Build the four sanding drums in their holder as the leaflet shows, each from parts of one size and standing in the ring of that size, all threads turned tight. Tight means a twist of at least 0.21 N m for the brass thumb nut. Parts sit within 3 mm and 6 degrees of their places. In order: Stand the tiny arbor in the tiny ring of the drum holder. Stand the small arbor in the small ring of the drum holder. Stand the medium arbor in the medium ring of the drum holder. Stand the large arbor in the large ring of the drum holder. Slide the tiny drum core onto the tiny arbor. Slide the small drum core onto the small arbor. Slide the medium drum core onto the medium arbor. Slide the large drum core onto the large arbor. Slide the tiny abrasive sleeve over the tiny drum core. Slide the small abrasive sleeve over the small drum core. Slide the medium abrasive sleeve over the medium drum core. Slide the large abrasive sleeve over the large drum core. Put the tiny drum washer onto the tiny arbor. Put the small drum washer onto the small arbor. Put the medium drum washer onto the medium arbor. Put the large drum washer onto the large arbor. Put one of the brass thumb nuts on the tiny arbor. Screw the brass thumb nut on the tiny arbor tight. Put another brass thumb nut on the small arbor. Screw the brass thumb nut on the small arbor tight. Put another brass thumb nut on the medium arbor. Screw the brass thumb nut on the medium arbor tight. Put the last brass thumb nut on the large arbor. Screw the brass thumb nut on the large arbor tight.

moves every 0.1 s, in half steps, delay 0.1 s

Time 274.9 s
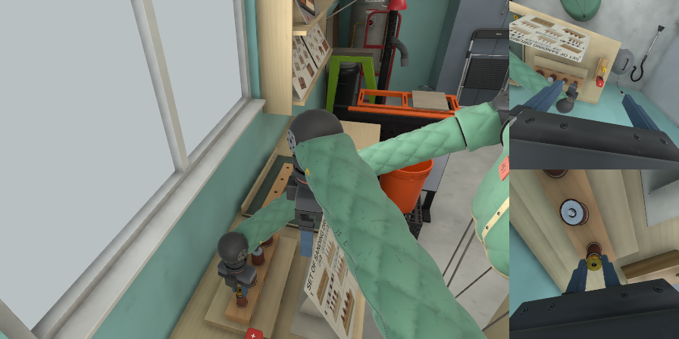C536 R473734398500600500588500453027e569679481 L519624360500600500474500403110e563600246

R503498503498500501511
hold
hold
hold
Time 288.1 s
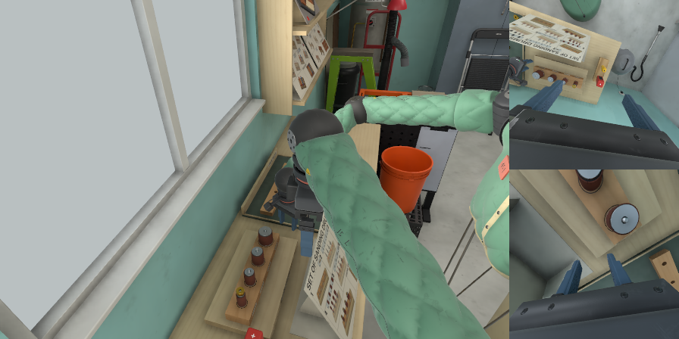C536 R518728464500600500423500564047e602656557 L519625360500600500474500403110e563601246

R544542586500420500500
R542542586500418500500
R544544586500418500500
R542542582500422500500
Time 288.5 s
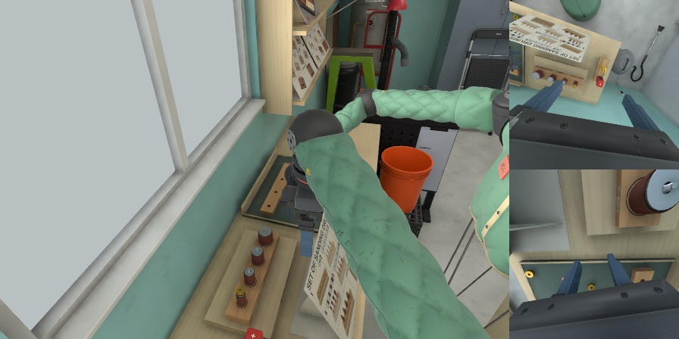C536 R527737483500600500400500507047e616654569 L519625360500600500474500403110e563601246

R540542583500422500500
R541542585500420500500
R540542581502418499500e538488523
R536536572502422499500e529488518
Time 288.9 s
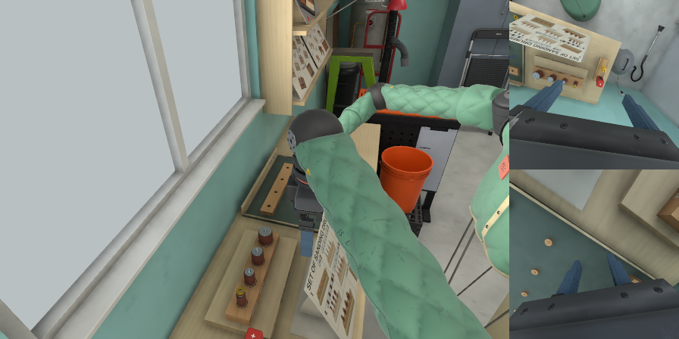C536 R536747501500600500414500450047e630652577 L519625360500600500474500403110e563601245

R531528561500428500500e525492513
R525524548500434500500e519496509
R517516534500448500500e509496505
R512510523500464500500
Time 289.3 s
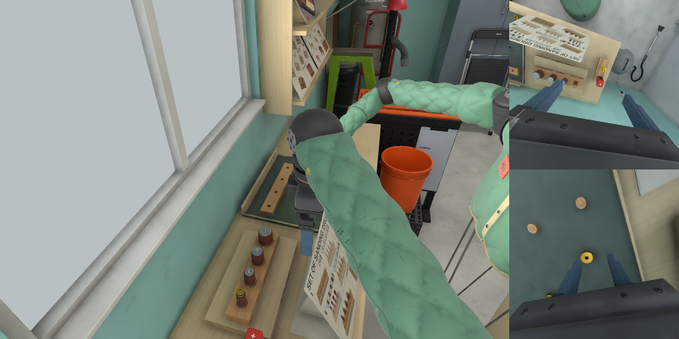C536 R542754514500600500453500412047e638649581 L519624360500600500474500403110e563601245

R507502512500482500500
hold
hold
hold
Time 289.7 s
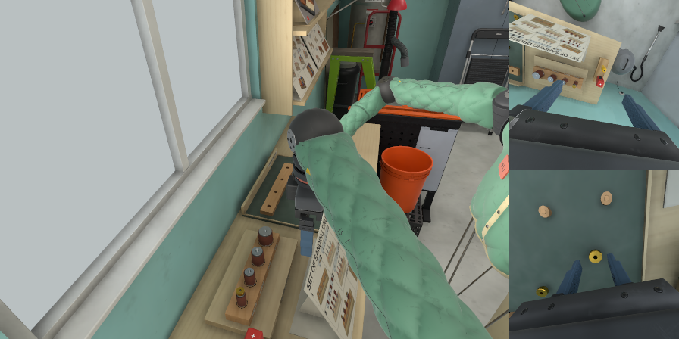C536 R543756518500600500469500405047e639648582 L519625360500600500474500403110e563601246

hold
hold
R501498497
hold
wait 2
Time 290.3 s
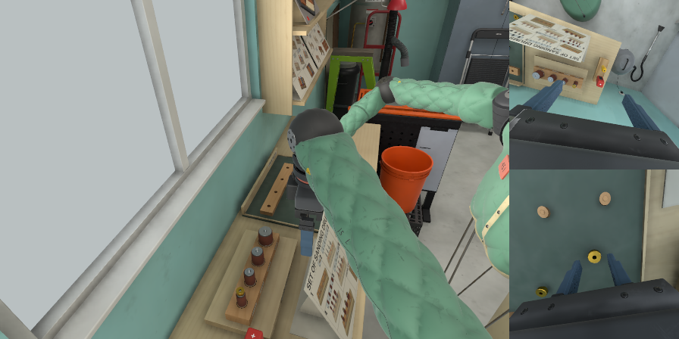C536 R543756517500600500469500405047e639648582 L519625360500600500474500403110e563601246

R502514499
R500530500
R500532500
R502524499
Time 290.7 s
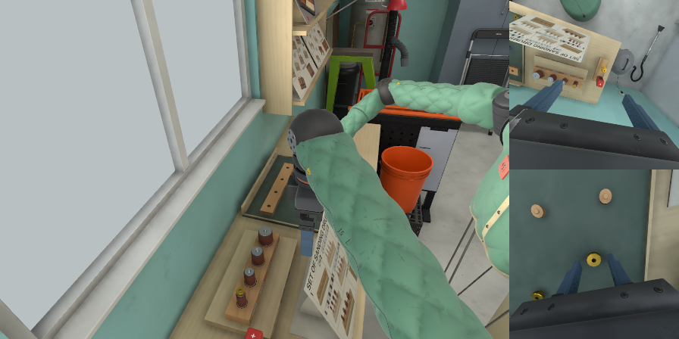C536 R543760517500600500469500405047e638650581 L519624360500600500474500403110e563601246

R502512499
R502502499
hold
R502496499500500500460
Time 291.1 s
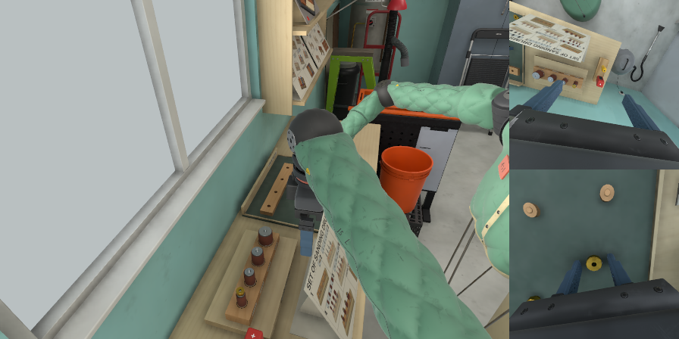C536 R543763517500600500469500405047e638652581 L519625360500600500474500403110e563601246

R502496499500500500460
R502498499501500502460
R503498501501500502460
R503498501500500500474
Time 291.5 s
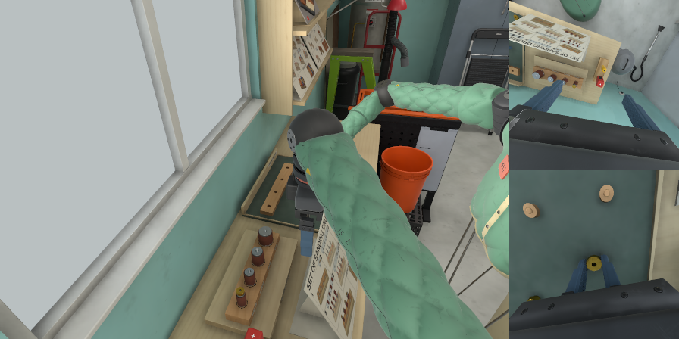C536 R543763517500600500469500405027e638652581 L519625360500600500474500403110e563601246

hold
hold
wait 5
R503490501
R502480499
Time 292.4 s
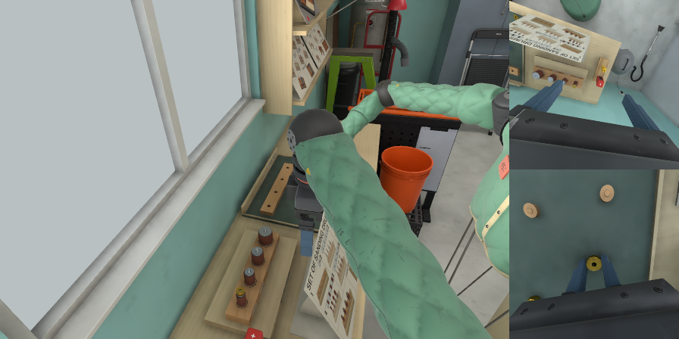C536 R543763517500600500469500405026e638652581 L519625360500600500474500403110e563601246

R492464492
R484448483
R472434471
R458422457
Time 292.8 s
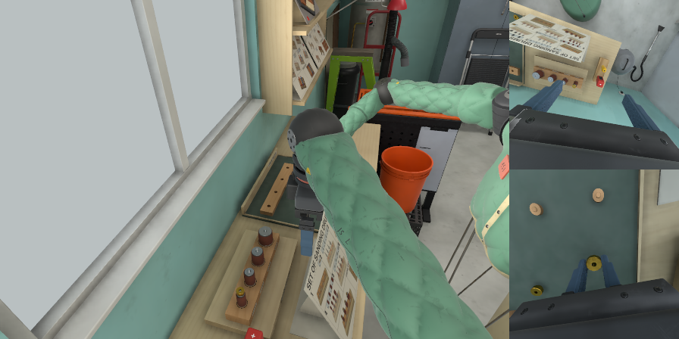C536 R540755515500600500468500405026e637649581 L519624360500600500474500403110e563601245

R447414449e437478475
R446418447e433476472
R446426441
R445432434
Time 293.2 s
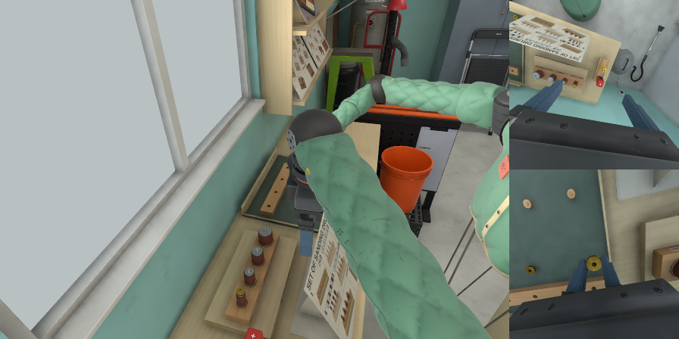C536 R529738504500600500469500405026e627644577 L519625360500600500474500403110e563601246

R444440426
R444450422
R445464413
R446472410
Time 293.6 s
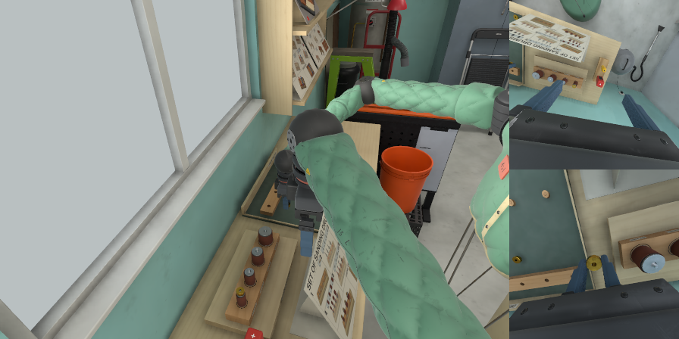C536 R516726487500600500469500405026e612642569 L519625360500600500474500403110e563601245

R448480405e413502426
R451488408
R452494405
R455498406
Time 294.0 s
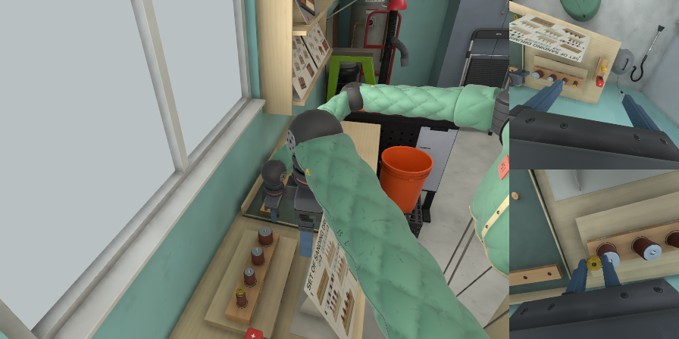C536 R504723466500600500469501405026e595641555 L519625359500600500474500403110e563600245

R453496403
R452496405
R452498405
R455500406
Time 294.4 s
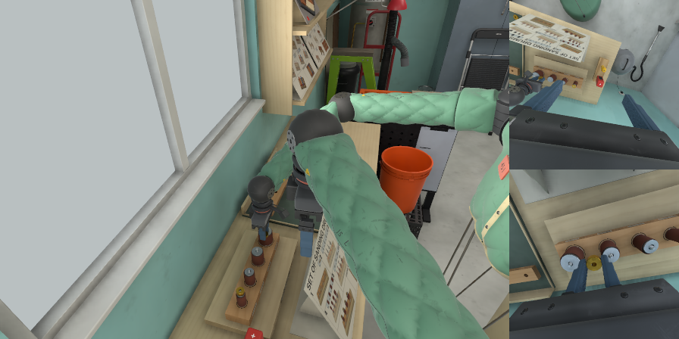C536 R493723444501600500468500405026e580644537 L519625360500600500474500403110e563600246

R456502408
R460506417
R468510431
R475514448
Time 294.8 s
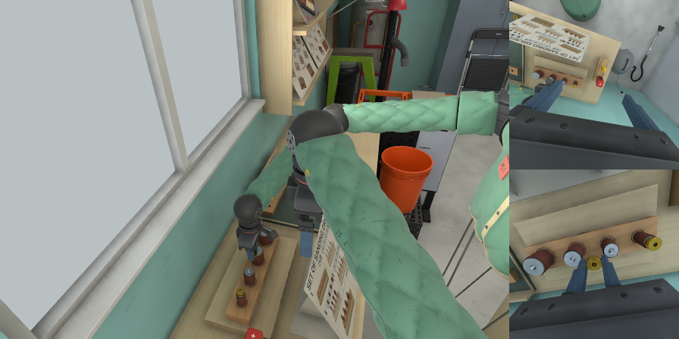C536 R483725425501600500469500405026e569646518 L519625359500600500474500403110e563600246

R485516470
R494516485
R500510496
hold
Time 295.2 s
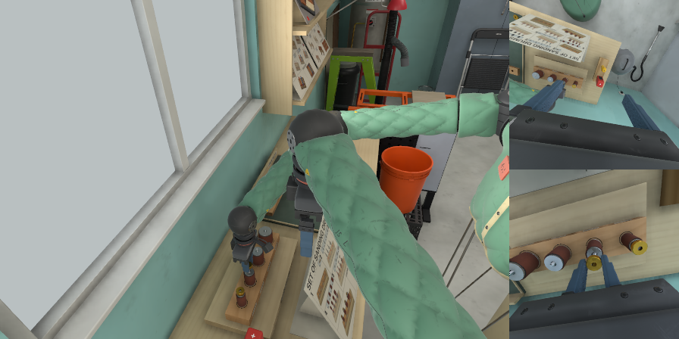C536 R479729418500600500468500405026e566648509 L519625360500600500474500403110e563600246

hold
R503496501
hold
hold
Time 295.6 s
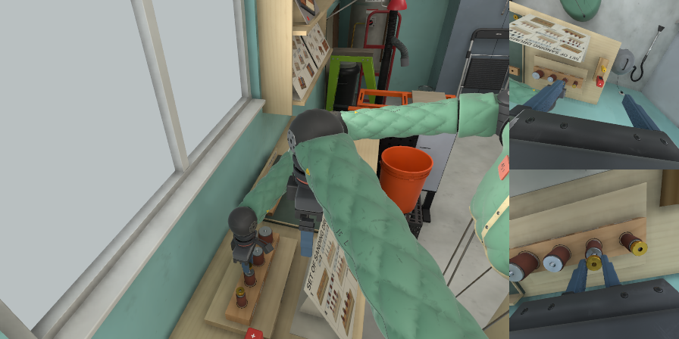C536 R479729418500600500469500405026e565649509 L519625360500600500474500403110e563600246

hold
R503494503
hold
hold
hold
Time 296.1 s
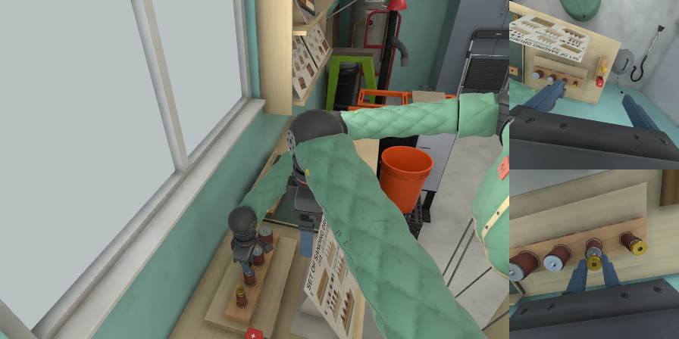C536 R479729418500600500469500405026e566648509 L519625360500600500474500403110e563600246

hold
R503500501
R503502501
R504506500
R504508500
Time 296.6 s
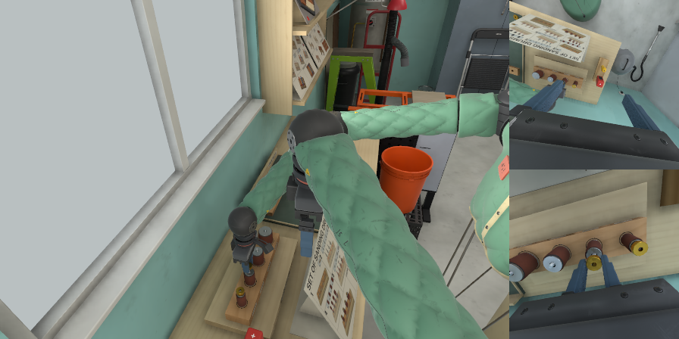C536 R479730418500600500469500405026e566649509 L519625360500600500474500403110e563600246

R503508501
R503506503
R503506503
R503506501
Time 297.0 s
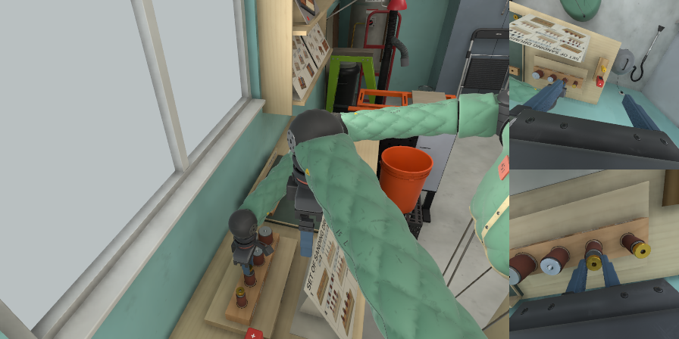C536 R479732418500600500469500405026e566650508 L519625360500600500474500403110e563600246

R503504501
R503496501
L503498501
hold
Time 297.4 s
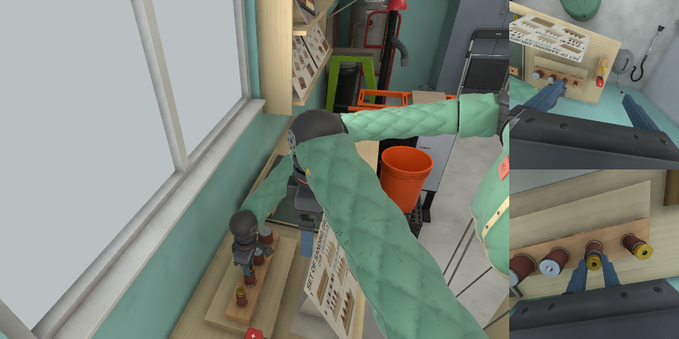C536 R479733418500600500469500405026e566650508 L519625360500600500474500403110e563600246

hold
hold
hold
R503496503500546500500
R503496503500592500500
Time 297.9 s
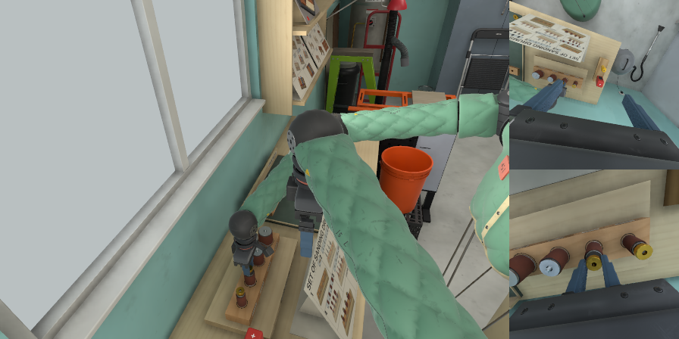C536 R479733418500600500464500407026e566650508 L519625359500600500474500403110e563600246

R503496503500608500500
R503496501500610500500
R503496501500608500500
R503496501500610500500
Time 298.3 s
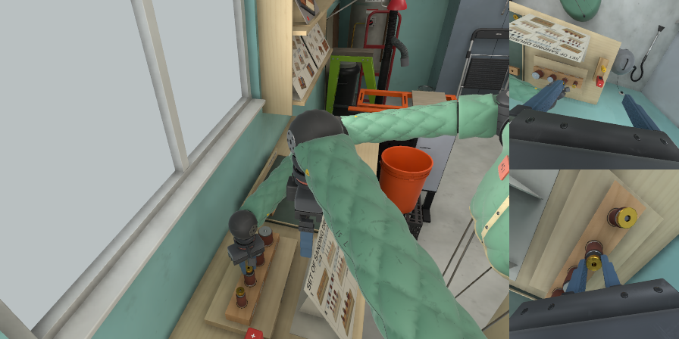C536 R479733418500600500407500462026e567653508 L519625359500600500474500403110e563600246

R503496501500610500500
R503496501500608500500
R504496500500608500500
R504496500501610502500
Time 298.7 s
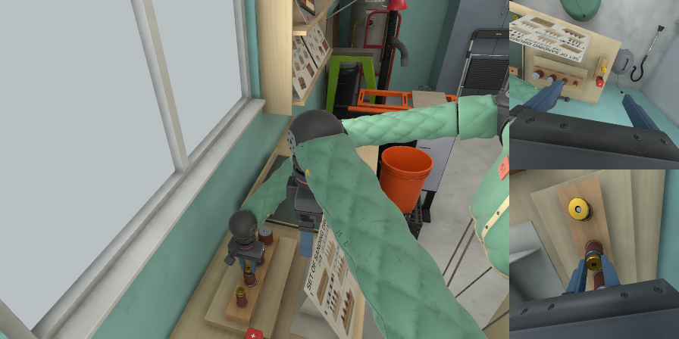C536 R479733418500600500409500542026e568657508 L519625359500600500474500403110e563600246

R503496501500612500500
R503496501500610500500e503534477
R503496501501608502500
R503496501500608500500
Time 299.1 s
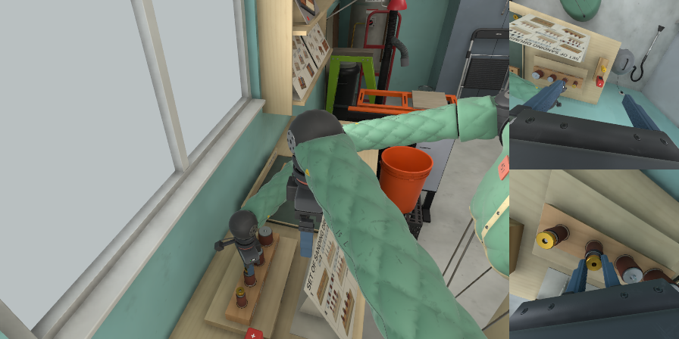C536 R479733418500600500462500592026e569662508 L519625359500600500474500403110e563600246

R503496501500610500500
R503498501501608502500
R503498501500608500500
R503498501500608500500
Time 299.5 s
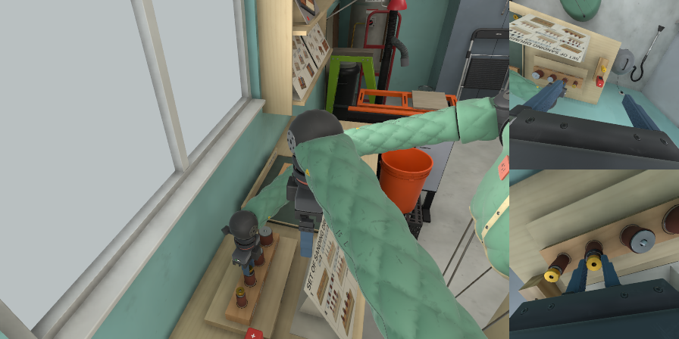C536 R479733418500600500552500585026e571668507 L519625359500600500474500403110e563600246

R503498501500608500500
R503496501500610500500
R503496501500610500500
R503496501500608500500
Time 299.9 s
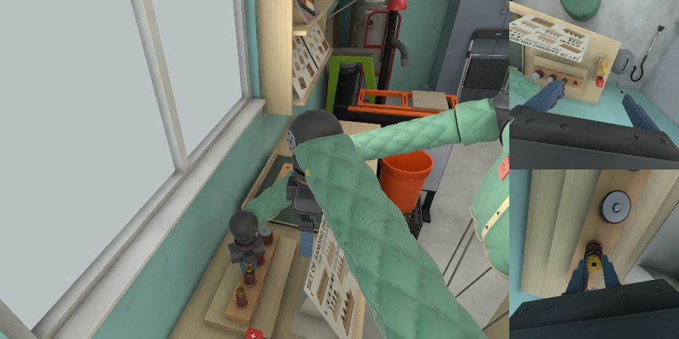C536 R479733418500600500598500519026e573674505 L519625359500600500474500403110e563600246

R503496501500604500500
R503498501500568500500
hold
R503496501500504500500
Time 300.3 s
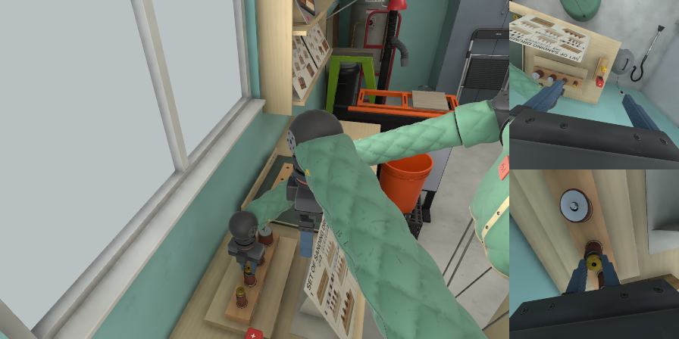C536 R479733418500600500591500459026e575679502 L519625359500600500474500403110e563600246

hold
R503496501500500500511
hold
hold
hold
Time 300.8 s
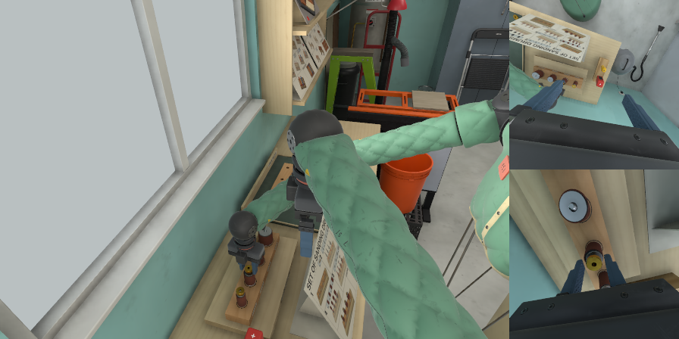C536 R479733418500600500591500459037e575680502 L519625360500600500474500403110e563600246

R503498503498494501500
R503498503498456501500
R503496503500412500500
R503494501500394500500
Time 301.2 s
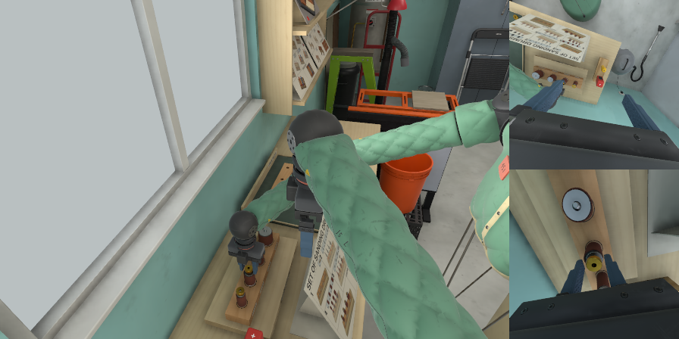C536 R479733418500600500596500472037e575679503 L519625359500600500474500403110e563600246

R503498501500392500500
R503496503500390500500
R503496503500392500500
R502496504500392500500
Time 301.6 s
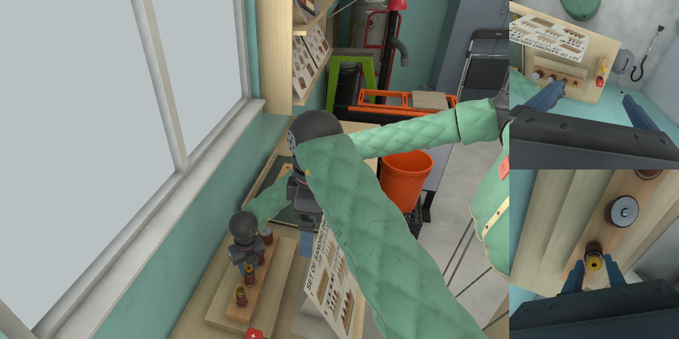C536 R479733418500600500586500552037e572671505 L519625359500600500474500403110e563600246

R503498501498394501500
R503496501498394501500
R504496500500388500500
R503494501500392500500
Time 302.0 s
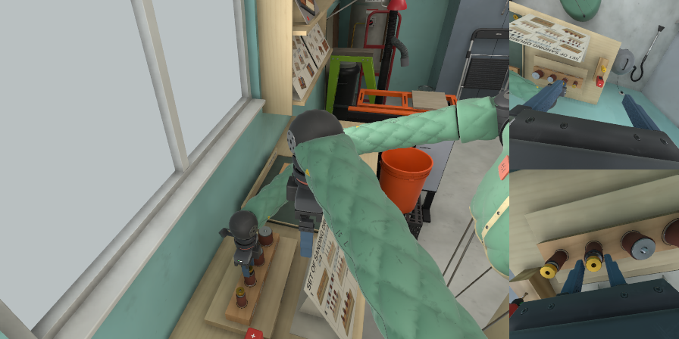C536 R479734418500600500520500598037e570665507 L519625359500600500474500403110e563600246

R503496501500392500500
R503498501500392500500e491490484
R503496501500390500500
R503496501500390500500
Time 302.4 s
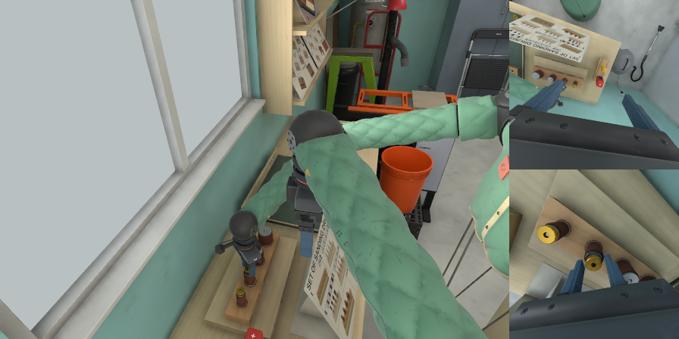C536 R479733418500600500441500581037e569660508 L519625359500600500474500403110e563600246

R503496501500390500500
R503496501500390500500
R503496501498392501500
R503496501498390501500
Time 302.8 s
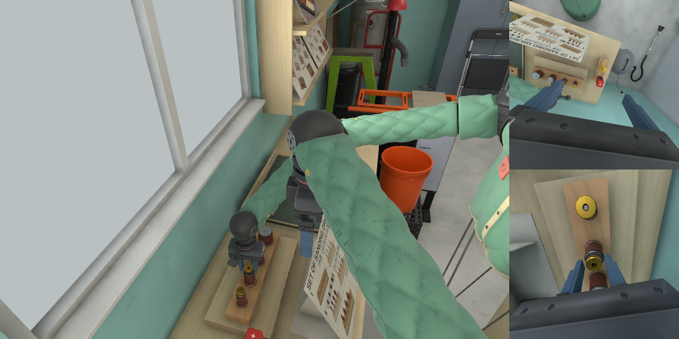C536 R479733418500600501401500511037e567656508 L519625359500600500474500403110e563600246

R503496503500392500500
R503496501500392500500
R504496500500388500500
R504496500500390500500
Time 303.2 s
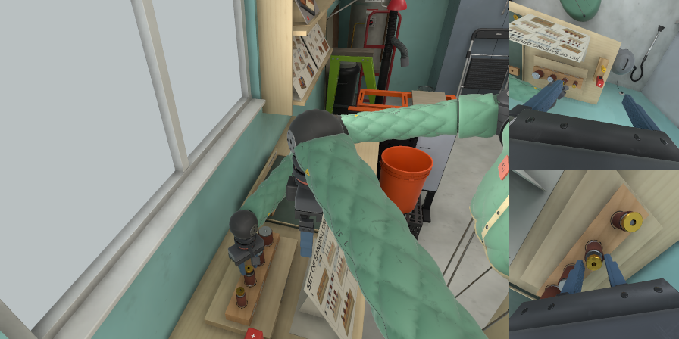C536 R479733418500600500425499434037e566652509 L519625360500600500474500403110e563600246

R503496501500390500500
R503496501500396500463
R503496501500430500500
R503496501500470500500
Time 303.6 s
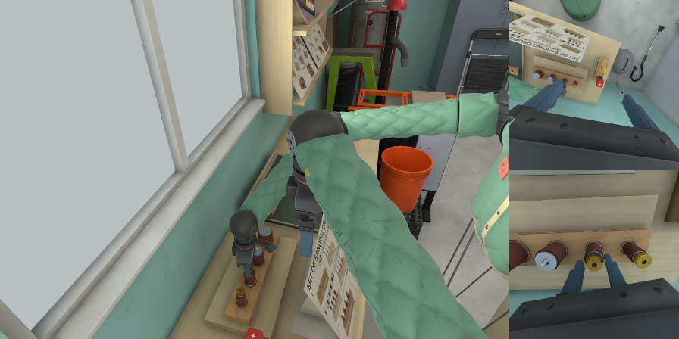C536 R479733418500600499497499400029e565649508 L519625359500600500474500403110e563600246

hold
R503498503500504500500
R503498503500538500500
R503498503500580500500
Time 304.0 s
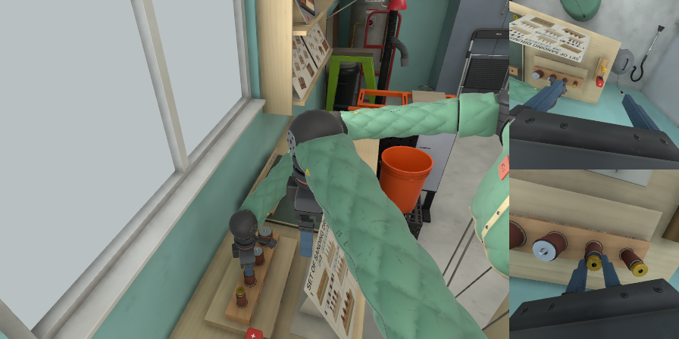C536 R479733418500600500509500400027e565648508 L519625359500600500474500403110e563600246

R503498501500600500500
R503498501500604500500
R503498501500606500500
R503498503500608500500e501530482
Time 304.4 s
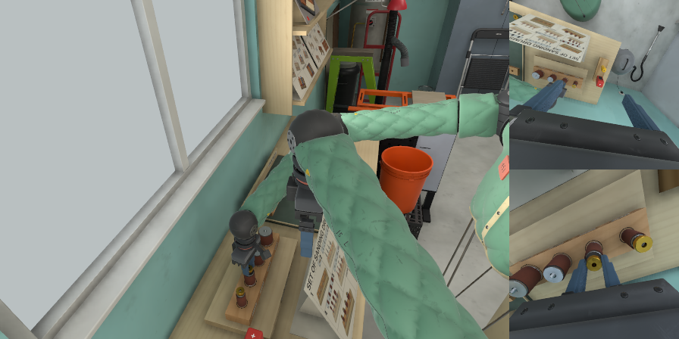C536 R479733418500600500444500417027e566651508 L519625359500600500474500403110e563600246

R503498503500606500500
R503498503500606500500
R503498501500606500500
R503498501500608500500
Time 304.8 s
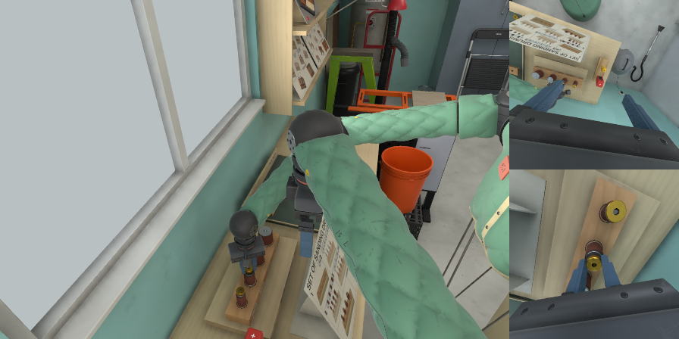C536 R479733418500600500401500483027e567655509 L519625359500600500474500403110e563600246

R503498503500610500500
R503498503500612500500
R503498503500612500500
R503498503500610500500
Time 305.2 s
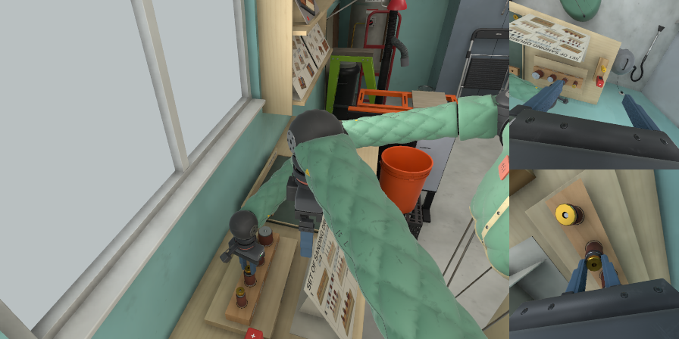C536 R479733418500600500422500562027e568659508 L519625359500600500474500403110e563600246

R503498501500610500500
R503498501502612499500
R503498501502610499500
R503498503500610500500
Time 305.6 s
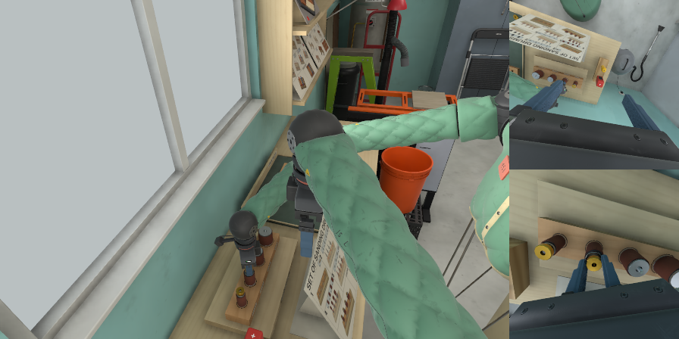C536 R479733418500600500496500600027e570664507 L519625359500600500474500403110e563600246

R503498503500610500500e505536476
R503498503500610500500
R503498503502610499500
R503498501502610499500
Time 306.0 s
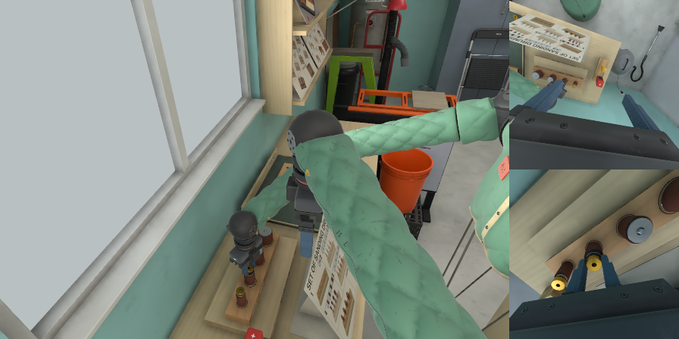C536 R479733418500600500572500570027e572670506 L519625359500600500474500403110e563600246

R503498501500610500500
R503498503500612500500
R503498503500614500500
R503498501500600500500
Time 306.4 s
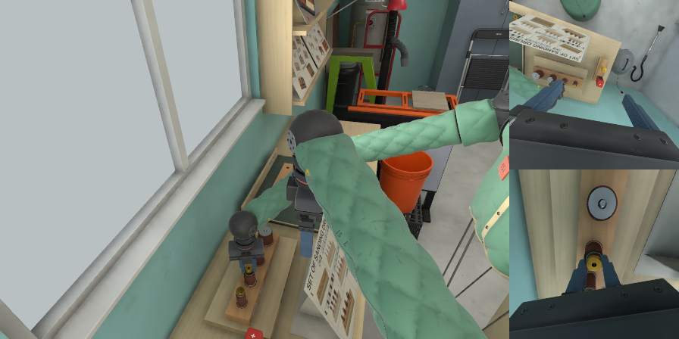C536 R479733418500600500600499494027e574676504 L519625359500600500474500403110e563600246

R503498501500556500500
hold
hold
R503498501500500500510
